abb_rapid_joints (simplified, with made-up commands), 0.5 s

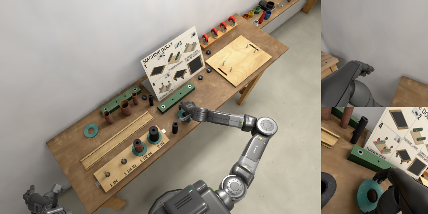R joints 89 73 -88 116 -126 66 -119, 499 -345 37, 2 -1 -100, 98 -17 2, 79, tips 15 -1 125, 24 94 126, 6 94 125, -10 41 62, -21 39 55. L joints 77 71 -24 125 -125 109 -87, 447 393 312, 54 -18 -82, -53 -83 -17, 96, tips 15 12 123, 21 -106 124, 4 -106 125, -13 -107 122, -28 -104 102. Torso joints 232. Base. Camera 99 62 1200, 40 -24 -89, -55 -83 -3
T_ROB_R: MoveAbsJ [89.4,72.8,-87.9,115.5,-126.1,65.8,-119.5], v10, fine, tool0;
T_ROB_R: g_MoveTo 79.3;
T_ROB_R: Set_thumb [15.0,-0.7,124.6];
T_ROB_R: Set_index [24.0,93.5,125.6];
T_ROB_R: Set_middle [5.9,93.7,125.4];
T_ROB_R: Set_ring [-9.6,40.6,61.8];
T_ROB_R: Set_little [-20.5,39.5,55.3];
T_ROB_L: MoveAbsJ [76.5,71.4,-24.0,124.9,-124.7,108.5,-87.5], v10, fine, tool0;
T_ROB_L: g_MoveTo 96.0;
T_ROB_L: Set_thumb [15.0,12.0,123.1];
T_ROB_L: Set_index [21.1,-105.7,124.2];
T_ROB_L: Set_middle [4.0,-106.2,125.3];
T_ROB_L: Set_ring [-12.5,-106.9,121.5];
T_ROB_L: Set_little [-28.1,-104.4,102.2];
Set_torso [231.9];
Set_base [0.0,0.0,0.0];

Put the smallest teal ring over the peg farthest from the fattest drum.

T_ROB_R: MoveAbsJ [104.0,67.7,-82.4,115.9,-110.2,78.1,-128.4], v300, fine, tool0;
T_ROB_R: g_MoveTo 64.4;
T_ROB_R: Set_thumb [15.0,10.9,125.3];
T_ROB_R: Set_index [23.0,90.3,126.2];
T_ROB_R: Set_middle [6.0,86.5,125.3];
T_ROB_R: Set_ring [-10.0,41.0,57.5];
T_ROB_R: Set_little [-20.6,39.7,52.5];
T_ROB_L: MoveAbsJ [76.4,71.1,-23.6,124.9,-124.8,108.8,-87.7], v10, fine, tool0;
Set_base [-0.1,-0.2,0.0];
